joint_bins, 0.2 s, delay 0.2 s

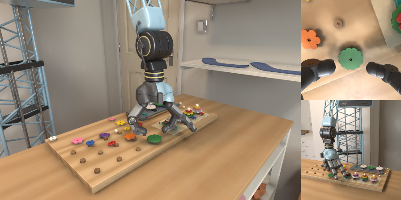R joints 11 77 -6 83 17 21 -61, 728 -189 58, 0 0 -100, 85 53 0, 49, tips 0 -37 159, 30 125 157, 0 35 161, -30 124 157. Torso joints 881. Camera 895 -757 373, -28 90 -32, 95 30 -1

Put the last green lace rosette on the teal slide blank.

128 131 128 125 128 128 128 83 128 128 128 128 128 128 128 128 128 128 128 128 128
